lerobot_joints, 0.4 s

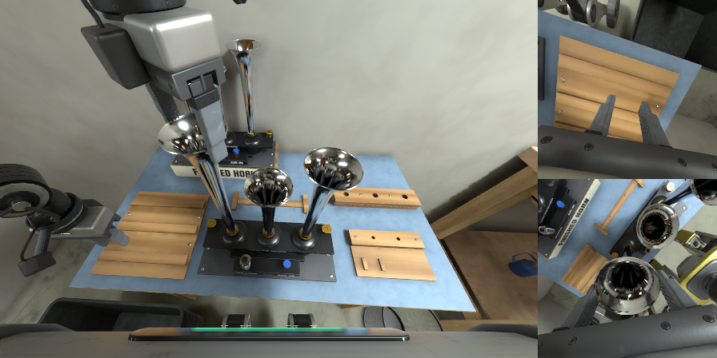R joints 132 -2 -98 90 -47 83 126, 303 97 372, 0 0 -100, -64 -77 0, 81. L joints 98 97 -121 132 -106 74 -141, 263 365 98, 0 0 -100, -2 100 0, 36. Torso joints 459. Base. Head 0 52. Camera 115 1 518, 62 0 -78, 0 -100 0
{"right_j1.pos": 132.2, "right_j2.pos": -2.2, "right_j3.pos": -97.6, "right_j4.pos": 89.9, "right_j5.pos": -47.2, "right_j6.pos": 82.8, "right_j7.pos": 126.5, "right_grip.pos": 74, "left_j1.pos": 97.8, "left_j2.pos": 96.7, "left_j3.pos": -120.6, "left_j4.pos": 132.2, "left_j5.pos": -106.4, "left_j6.pos": 73.6, "left_j7.pos": -140.7, "left_grip.pos": 33, "t1.pos": 458.9, "forward.pos": 0.0, "left.pos": 0.0, "turn_left.pos": 0.0, "pan.pos": 0.0, "tilt.pos": 51.6}

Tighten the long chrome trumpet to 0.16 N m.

{"right_j1.pos": 133.4, "right_j2.pos": -2.2, "right_j3.pos": -98.8, "right_j4.pos": 90.1, "right_j5.pos": -46.0, "right_j6.pos": 81.9, "right_j7.pos": 133.2, "right_grip.pos": 73, "left_j1.pos": 97.8, "left_j2.pos": 96.7, "left_j3.pos": -120.5, "left_j4.pos": 132.2, "left_j5.pos": -106.4, "left_j6.pos": 73.7, "left_j7.pos": -140.7, "left_grip.pos": 33, "t1.pos": 458.8, "forward.pos": 0.0, "left.pos": -0.1, "turn_left.pos": 0.0, "pan.pos": 0.0, "tilt.pos": 51.5}
